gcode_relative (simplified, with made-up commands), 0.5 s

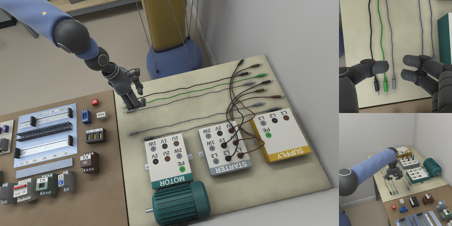R 771 -346 104, 17 31 -93, 97 -24 10, 22, tips 0 -23 158, 15 22 160, -15 21 160. Camera 1202 -291 846, -40 4 -92, 31 95 -9

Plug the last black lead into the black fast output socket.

G91 G1 X-55.3 Y-50.6 Z-55.7 A-14.9 B7.2 C8.6 S22.6
